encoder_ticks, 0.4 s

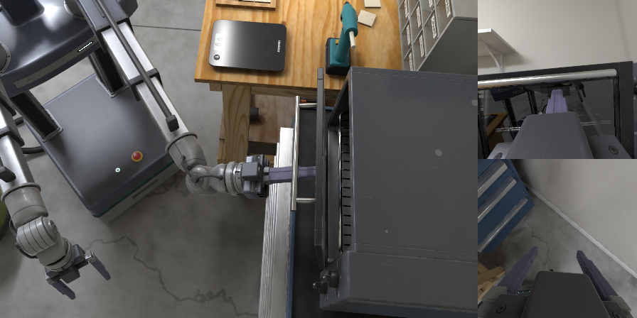R joints 10 72 111 0 -70 0, 705 -285 846, 34 -6 -94, -17 -98 0, 80. L joints -9 154 151 -118 -58 106, 901 212 1165, 65 65 40, 71 -71 0, 0. Torso joints 581. Camera 1033 -90 1918, -30 26 -92, 64 77 1
2162,72,111,2050,1251,2048,80,1944,154,151,701,1393,3257,0,581

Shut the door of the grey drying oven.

2162,72,111,2049,1251,2049,80,1970,164,161,677,1413,3279,1,581
